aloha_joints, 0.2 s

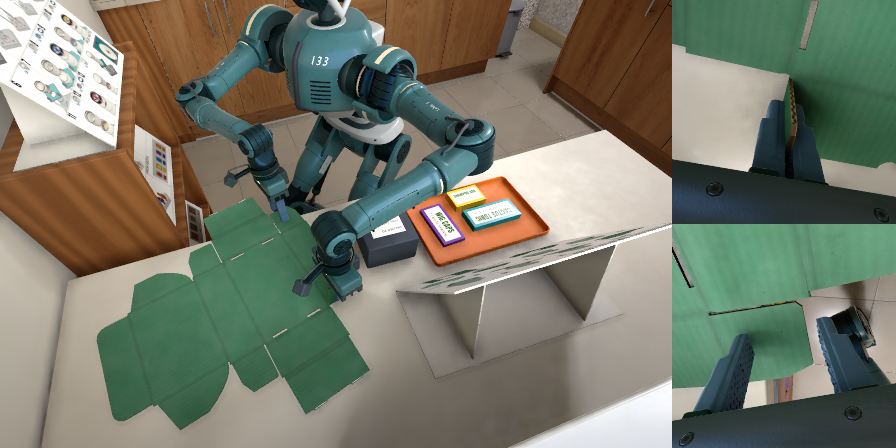R joints 81 -4 -82 85 -102 88 -77, 393 145 16, 4 17 -99, -26 -95 -17, 50. L joints 113 66 -120 88 -80 82 4, 473 425 31, 0 0 -100, -27 -96 0, 2. Torso joints 237. Base. Camera 727 688 717, -44 -45 -78, -67 74 -4
[1.976, 1.144, -2.098, 1.536, -1.400, 1.426, 0.065, 0.02, 1.408, -0.071, -1.435, 1.484, -1.776, 1.532, -1.342, 0.46, 0.237, 0.000, 0.000, 0.000]

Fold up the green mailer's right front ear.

[1.974, 1.143, -2.099, 1.534, -1.399, 1.425, 0.064, 0.00, 1.409, -0.078, -1.435, 1.473, -1.776, 1.531, -1.345, 0.46, 0.237, 0.000, 0.000, 0.000]
